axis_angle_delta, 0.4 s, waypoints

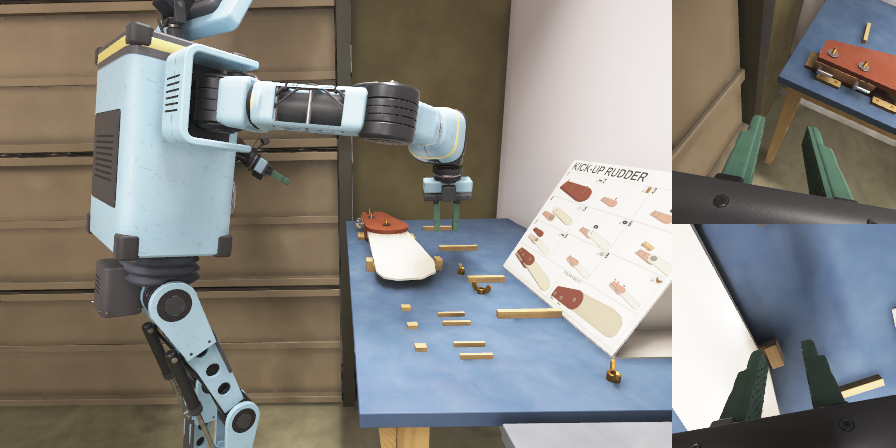R 497 -442 104, 10 6 -99, 67 -74 3, 32. L 451 215 168, 75 -35 -57, -42 -91 0, 35. Base. Camera -352 -1041 348, 62 75 -23, 77 -64 -2

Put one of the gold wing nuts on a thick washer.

right position: -2.4 -6.4 -0.1; rotation: -0.52 0.82 0.23 6.4
left position: 0.0 0.0 0.0
base: 0.0 0.0 0.0
